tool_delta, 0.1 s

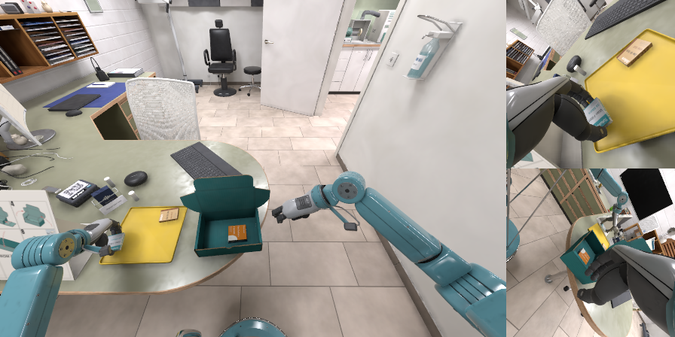R 112 502 282, -10 97 24, -99 -7 -12, 30, tips 15 24 124, 21 69 126, 4 69 125. L -470 574 236, -8 100 -2, 27 0 -96, 55, tips 15 -12 124, 21 -81 126, 4 -82 126. Base. Camera 1375, 0 70 72, 100 0 0

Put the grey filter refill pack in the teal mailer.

R500500500500500500501t500500500i500500500m500500500 L499499482500500500485t501481498i500513498m500507498 B500500500
